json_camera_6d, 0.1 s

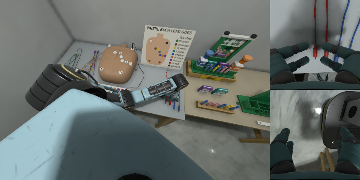R 157 727 666, -3 50 86, -80 -53 28, 112, tips 19 -66 131, 19 66 131, -19 66 131, -19 -66 131. L 234 57 687, 0 45 89, 96 26 -13, 24, tips 19 20 109, 19 -20 109, -19 -20 109, -19 20 109. Base. Head 40 62. Camera 1439, 0 -47 -88
{"right": {"position": [0.157, 0.727, 0.666], "rotation": [-0.600, 0.683, -0.417, -0.800, -0.531, 0.280], "gripper": 0.112, "thumb": [0.019, -0.066, 0.131], "index": [0.019, 0.066, 0.131], "middle": [-0.019, 0.066, 0.131], "ring": [-0.019, -0.066, 0.131]}, "left": {"position": [0.234, 0.057, 0.687], "rotation": [0.292, -0.855, 0.430, 0.957, 0.260, -0.132], "gripper": 0.024, "thumb": [0.019, 0.020, 0.109], "index": [0.019, -0.020, 0.109], "middle": [-0.019, -0.020, 0.109], "ring": [-0.019, 0.020, 0.109]}, "base": [0.000, 0.000, 0.000], "head": [0.699, 1.082]}

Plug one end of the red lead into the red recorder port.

{"right": {"position": [0.157, 0.727, 0.666], "rotation": [-0.600, 0.683, -0.417, -0.800, -0.531, 0.280], "gripper": 0.112, "thumb": [0.019, -0.066, 0.131], "index": [0.019, 0.066, 0.131], "middle": [-0.019, 0.066, 0.131], "ring": [-0.019, -0.066, 0.131]}, "left": {"position": [0.233, 0.057, 0.690], "rotation": [0.292, -0.855, 0.429, 0.956, 0.257, -0.138], "gripper": 0.023, "thumb": [0.019, 0.020, 0.109], "index": [0.019, -0.020, 0.109], "middle": [-0.019, -0.020, 0.109], "ring": [-0.019, 0.020, 0.109]}, "base": [0.000, 0.000, 0.000], "head": [0.699, 1.082]}
